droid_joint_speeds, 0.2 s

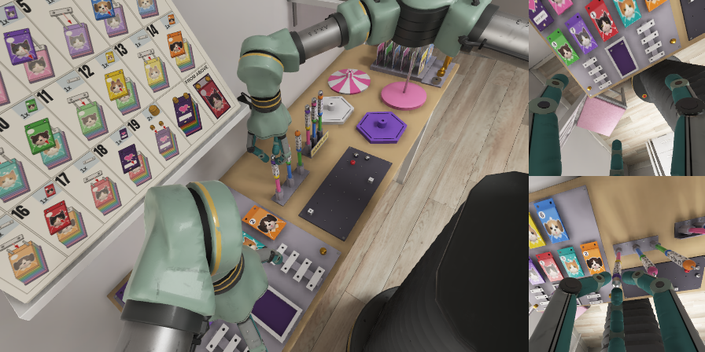R joints 100 9 -105 65 -103 96 -24, 596 -33 188, 0 5 -100, -68 -73 -3, 19, tips 0 -18 147, 16 9 147, -15 9 147. L joints 109 55 -96 118 -114 114 -65, 420 270 257, 0 0 -100, 0 -100 0, 142, tips 0 82 147, 71 -41 147, -71 -41 147. Torso joints 343. Camera 282 303 699, 45 -42 -79, -79 -59 -14

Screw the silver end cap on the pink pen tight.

[0.05, -0.01, -0.10, 0.01, 0.11, -0.09, -1.99, 0.86, 0.000, 0.000, 0.000, 0.000, 0.000, 0.000, 0.000, 0.000, 0.000, 0.00, 0.00, 0.00, 0.00, 0.00, 0.00, 0.00, 0.00, 0.000, 0.000, 0.000, 0.000, 0.000, 0.000, 0.000, 0.000, 0.000, 0.000]
